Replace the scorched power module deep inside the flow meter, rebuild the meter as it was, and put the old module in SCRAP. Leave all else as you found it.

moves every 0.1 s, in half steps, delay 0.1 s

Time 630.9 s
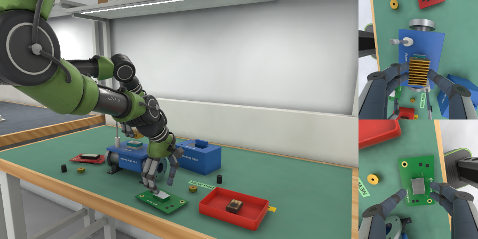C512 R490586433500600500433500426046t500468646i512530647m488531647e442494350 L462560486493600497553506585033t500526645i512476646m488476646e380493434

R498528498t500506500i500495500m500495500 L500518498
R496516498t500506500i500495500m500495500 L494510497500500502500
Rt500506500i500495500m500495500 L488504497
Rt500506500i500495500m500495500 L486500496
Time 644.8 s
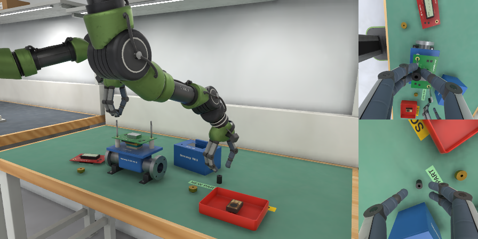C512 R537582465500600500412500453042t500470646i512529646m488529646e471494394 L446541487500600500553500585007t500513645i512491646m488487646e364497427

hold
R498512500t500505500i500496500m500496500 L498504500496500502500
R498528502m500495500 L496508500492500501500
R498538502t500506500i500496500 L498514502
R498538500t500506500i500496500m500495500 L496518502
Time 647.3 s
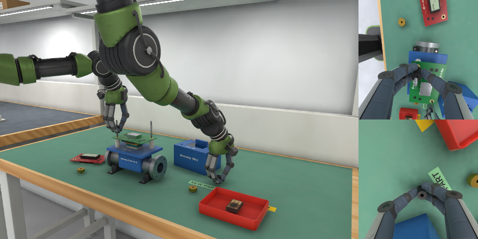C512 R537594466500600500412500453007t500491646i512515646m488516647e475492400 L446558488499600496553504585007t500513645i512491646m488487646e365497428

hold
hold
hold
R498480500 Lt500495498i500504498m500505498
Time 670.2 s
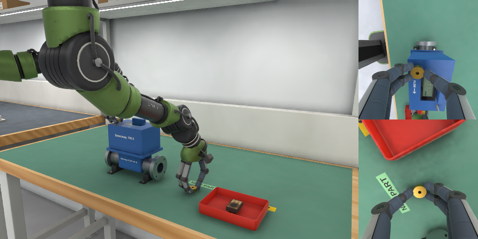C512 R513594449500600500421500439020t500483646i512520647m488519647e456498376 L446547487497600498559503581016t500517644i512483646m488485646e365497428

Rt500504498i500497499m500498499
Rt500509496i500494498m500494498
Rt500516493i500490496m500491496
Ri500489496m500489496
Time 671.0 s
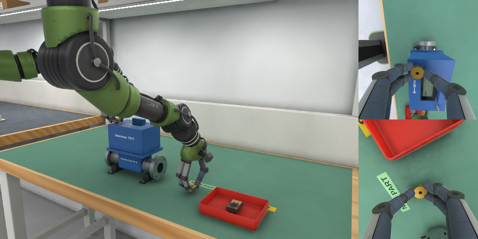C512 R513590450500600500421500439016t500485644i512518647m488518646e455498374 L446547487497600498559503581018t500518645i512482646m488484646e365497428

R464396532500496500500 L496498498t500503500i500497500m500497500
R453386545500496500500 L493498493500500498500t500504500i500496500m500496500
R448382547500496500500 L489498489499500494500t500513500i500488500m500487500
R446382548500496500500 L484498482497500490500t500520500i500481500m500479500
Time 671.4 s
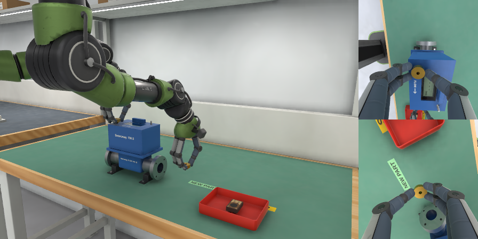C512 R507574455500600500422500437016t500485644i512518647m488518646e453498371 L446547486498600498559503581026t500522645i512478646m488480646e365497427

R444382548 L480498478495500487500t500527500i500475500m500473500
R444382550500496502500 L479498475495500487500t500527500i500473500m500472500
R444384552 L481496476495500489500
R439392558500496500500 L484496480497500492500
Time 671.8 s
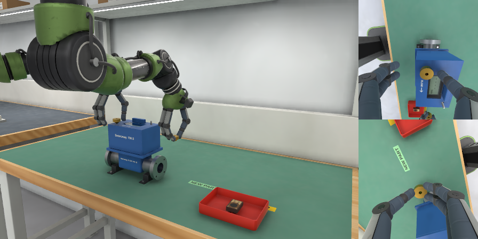C512 R497551465500600500424500435016t500485644i512518647m488518646e454498373 L443547482506600495559501581090t500555645i512447647m488448647e358498423

R430408565500494500500 L488498485497500494500t500503500
R419434575
R417464579500494502500
R430498565
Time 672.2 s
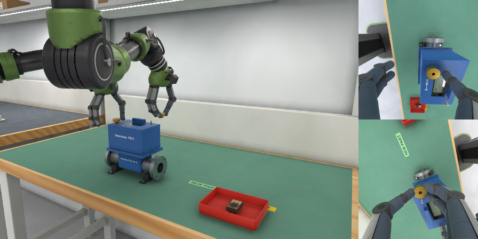C512 R486538476501600500425501433016t500485644i512518647m488518646e456498379 L442547481508599494559500581096t500558645i512444647m488444647e355498421

R453520543500496500500
R476522517
R489512505
hold
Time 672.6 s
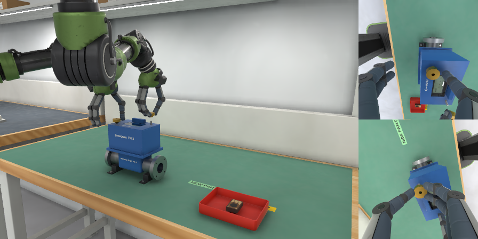C512 R478541484501600500427500432016t500485644i512518647m488518646e456497387 L441547481508599494559500581097t500558645i512444647m488444647e355498421

hold
hold
hold
hold
R504502500497500506500
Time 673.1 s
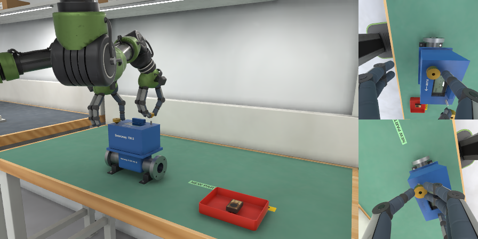C512 R478541484500600500427500432016t500485644i512518647m488518646e456497387 L441547481508599494559500581097t500558645i512444647m488444647e355498421

R506504503495500509500i500488495m500487495
R506512503495500509500
R502518500
R500520500
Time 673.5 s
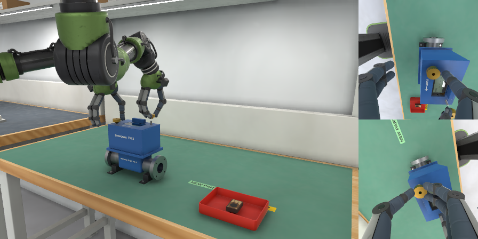C512 R478543484496600497427495432016t500485645i512518646m488518646e457497389 L442547481508599494559500581097t500558645i512444647m488444647e355498421

R498518498
R498516498
R498516498
hold
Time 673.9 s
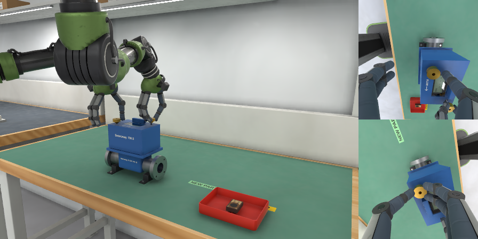C512 R478546484495600497427495432016t500485645i512518646m488518646e457497388 L441547481508599494559500581097t500558645i512444647m488444647e355498421

hold
R500500498t500512496
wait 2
R500498498t500506498i500494498m500494498
Rt500500499i500499500m500499500
Rt500499500i500501500m500501500
Rt500497500i500502500m500502500
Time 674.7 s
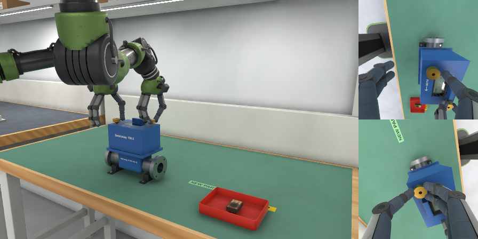C512 R478547484496600498427495432019t500484645i512519646m488519647e456497388 L441547481508599494559500581097t500558645i512444647m488444647e355498421

R495498493t500496500i500503500m500503500
R489498489504500500500t500489500i500508500m500508500
R482498482508500501500t500482501i500517500m500517500
R476498477512500503500t500476501i500523500m500523500
R475498473512500503500t500473500i500527500m500526500
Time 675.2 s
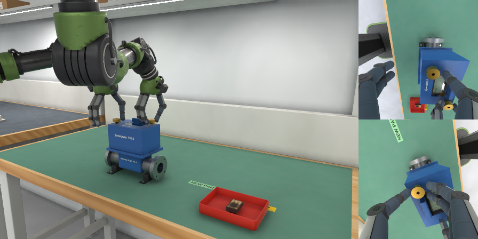C512 R477547483495600499427496432037t500474645i512527646m488527647e456497386 L442547481508599494559500581097t500558645i512444647m488444647e355498421

R477496475512500503500t500477500i500523500m500522500
R482496480508500503500i500514500
R485498486506500503500
R491498493t500497500
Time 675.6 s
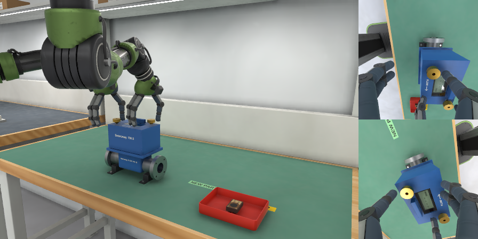C512 R473546479493600506427499432094t500444646i512556647m488555647e455498377 L441547480508599494559500581097t500558645i512444647m488444647e355498421

R494500495502500500500
hold
hold
hold
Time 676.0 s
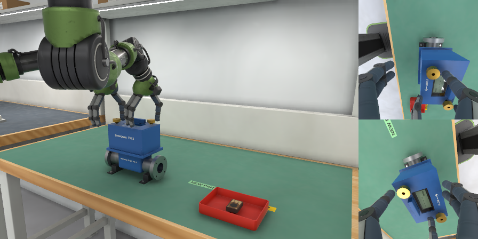C512 R472546478493599508427500432097t500443646i512557647m488556647e455498376 L442547481508599494559500581097t500558645i512444647m488444647e355498421

R494500481 L496500479
R490500465 L494500463
R487500454 L495500453
R487500456 L497498455
R480500462t500504500 L487500458t500496501
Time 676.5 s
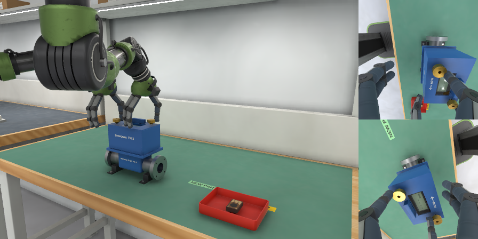C512 R471546474493599508427500432102t500438645i512557647m488557647e454498370 L441547476508599494559500581101t500562644i512444647m488444647e352498420

R470500466t500507501 L474500463t500494501
R456496481t500508501 L459500475t500493502
R448492500t500508501 L447500490500498500500t500493502
R453486525 L450500516t500495501
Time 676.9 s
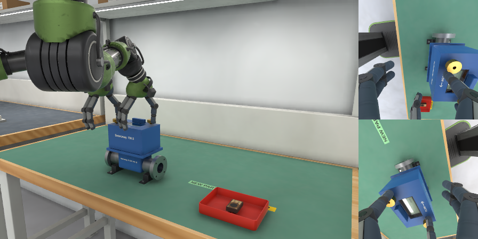C512 R466546468493599508426500432097t500443645i512557647m488557647e455498366 L438547470508599494560500580096t500557646i512444647m488444647e346497416

R469484543t500501500 L462502536t500498500
R494488550t500498500 L487502547t500502499
R515496546t500497500 L509500545
R531506528 L527498531
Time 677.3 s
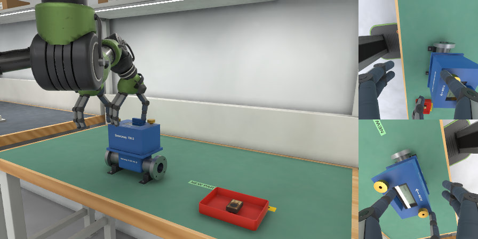C512 R461544475493599507427500432095t500444646i512557647m488557647e455498374 L432547476509599494559500581095t500556646i512444647m488444647e347498416

R539514510 L536498516
R537514490 L534498498
R531508479 L534498486t500502500
R523504470 L529498477
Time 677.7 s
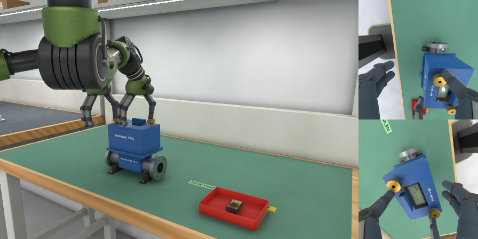C512 R467546479493599508427500431097t500442646i512557647m488557647e455498376 L436547480508599494558500581097t500558645i512444647m488444647e351498419

R518502466 L525498471
R510502461 L516498464t500496501
R499500460t500506501 L506498460t500494501
R484500460t500508501 L489500458t500493501
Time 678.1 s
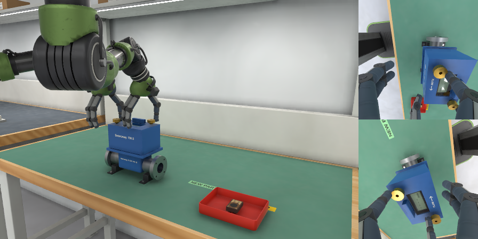C512 R471547474493599508427500431102t500437645i512557647m488557647e454498370 L441547476508599494558500581102t500563645i512444647m488444647e352498419

R467498468t500508501 L474500463t500492502
R454496483t500509501 L457500473t500491502
R447494502 L447500490
R455488525 L452500515t500497500
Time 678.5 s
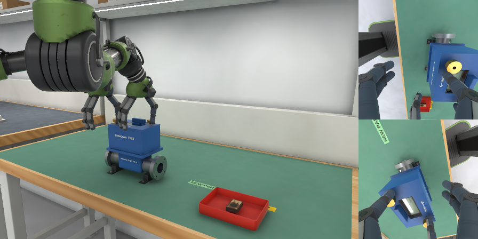C512 R466546468493599508427500432095t500445646i512557647m488557647e455498367 L438547470508599494559500581094t500555646i512444647m488444647e346497416

R471484539t500498500 L464500534t500502499
R495486548t500496500 L487500545t500504499
R513494542 L507500545
R531506528 L527500531
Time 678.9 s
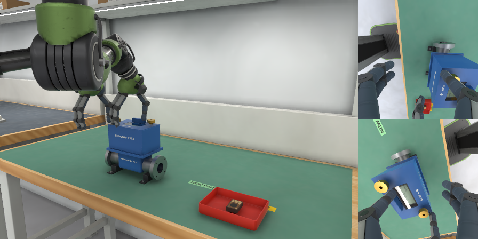C512 R461544474493599508427500432095t500445646i512557647m488557647e455498372 L432547475509599494559500581094t500556646i512444647m488444647e346497415

R539516510 L534498516
R537514492 L536498498
R529508479 L534498486
R523504470 L531498477
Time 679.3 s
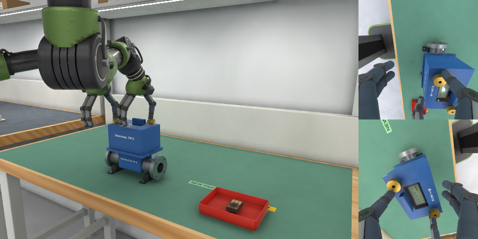C512 R467546479493599508427500431097t500442646i512557647m488557647e455498376 L436547480508599494558500581097t500558645i512444647m488444647e351498419

R518502466 L525498471
R510502461 L516498464t500496501
R499500460t500506501 L504500460t500494501
R482500460t500507501 L489500458t500493501
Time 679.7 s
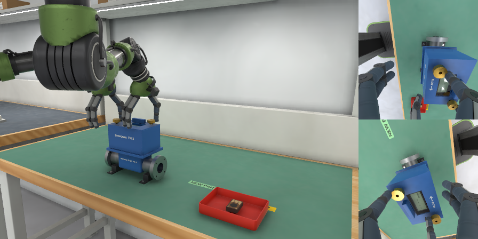C512 R471547474493599508427500431102t500438645i512557647m488557647e454498370 L442547476508599494558500581101t500562645i512444647m488444647e352498419

R468498466t500508501 L474500461t500492501
R454496481t500508501 L457500473t500492501
R448494500t500507501 L447500490t500493501
R455488525 L450500514t500498501
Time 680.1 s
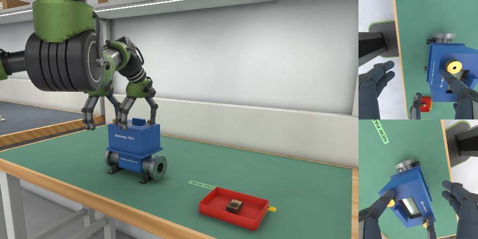C512 R466547468493599508427500432095t500444646i512557647m488557647e455498367 L437547470508599494559500581094t500555646i512444647m488444647e346497416

R471484541t500498500 L466500534t500502500
R495486548 L487500545t500504500
R515494544t500496500 L509500545
R531506528 L525500531
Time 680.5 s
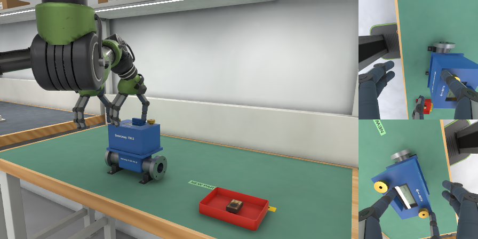C512 R461544476493599507427500432096t500444646i512557647m488557647e455498374 L432547476509599494559500581095t500556646i512444647m488444647e347498416

R539514510 L534498516
R535514490 L534498498
R528508481 L534498488t500501499
R519504478 L524498485
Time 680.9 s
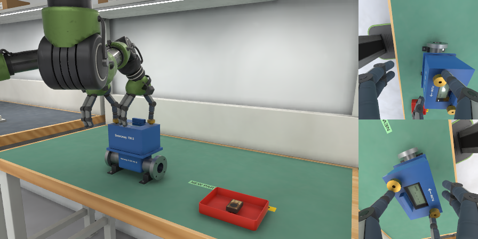C512 R467546478493599508427500431099t500441646i512557647m488557647e455498375 L437547480508599494558500581098t500559646i512444647m488444647e352498419

Rt500502500
Rt500504500 L505498489t500496501
Rt500505500 Lt500495501
Rt500506501 Lt500494501
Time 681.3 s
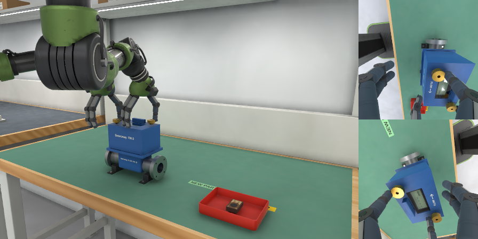C512 R469547477493599508427500431101t500438645i512557647m488557647e455498374 L439547479508599494558500581100t500561645i512444647m488444647e352498420

Rt500507501 Lt500493501
L499498492
R502500486t500508501 L504498486t500492501
R505500476t500509501 L509498477t500491501
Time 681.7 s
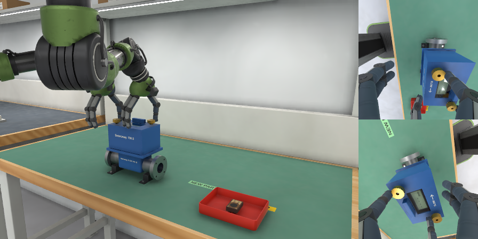C512 R470547477493599508427500432101t500439645i512557647m488557647e455498374 L440547478508599494558500581100t500561645i512444647m488444647e353498420

R504500466 L508498467
R497498459t500510502 L503498460t500490502
R483498458 L487500458t500490502
R466498464t500511502 L472500461t500489502
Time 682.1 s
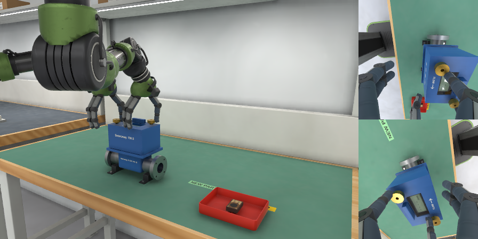C512 R471547472493599508427500432099t500440645i512557647m488557647e454498369 L442547474508599494559500581098t500560645i512444647m488444647e351498419

R452496480t500509501 L455500473
R447494502t500503500 L447502490
R457488525t500495499 L454500515t500504499
R473486541t500493499 L468500535t500507499
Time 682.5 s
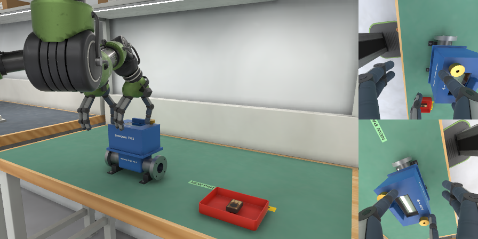C512 R464546469493599508427500432090t500450646i512557647m488557647e455498367 L436547470508599494559500581089t500550647i512444647m488444647e346497416

R497486548 L489500545
R515494542 L507500543
R531506528 L525500531
R537516510 L534498516
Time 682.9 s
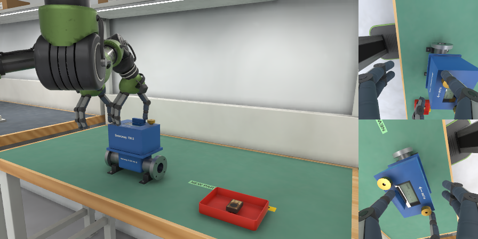C512 R463545477493599507427500432097t500443645i512557647m488557647e455498376 L433547478508599494559500581095t500556646i512444647m488444647e349498417

R535516490 L534498500t500502500
R531508479 L534498488
R523502470 L531498477
R520502466 L525498471t500498500
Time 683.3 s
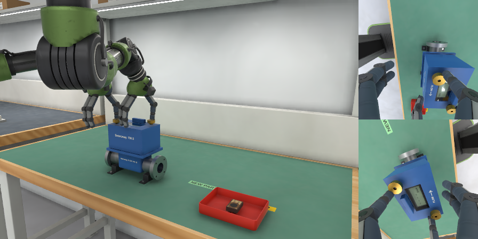C512 R468547478493599508427500431099t500440645i512557647m488557647e455498375 L437548479508599494558500582099t500560645i512444647m488444647e352498419

R510502461t500504501 L518498464t500496500
R499500460t500506502 L506498460t500494501
R482498460t500507502 L489500458t500493501
R468498466t500508502 L474500461t500492501
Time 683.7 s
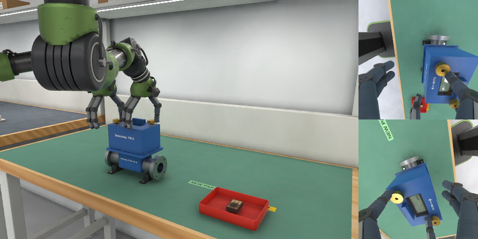C512 R471547473493599508427500432102t500438645i512557647m488557647e454498370 L442547475508599494558500581101t500562645i512444647m488444647e352498420

R454498481t500509501 L457500473t500492501
R448494500 L447500490t500493501
R455488525 L450500514t500498500
R471484541t500498500 L464500534t500502500
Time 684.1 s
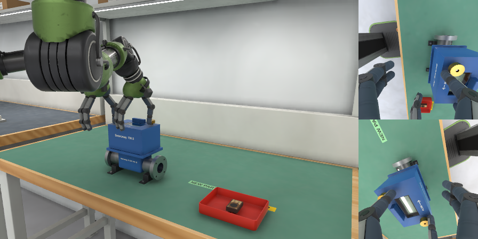C512 R464546469493599508427500432093t500446646i512557647m488557647e455498368 L435547470508599494559500581093t500554646i512444647m488444647e345497415

R495486548t500496500 L487500545t500503500
R515494544 L509500545t500503500
R531506528 L527500531
R539514510 L534498516
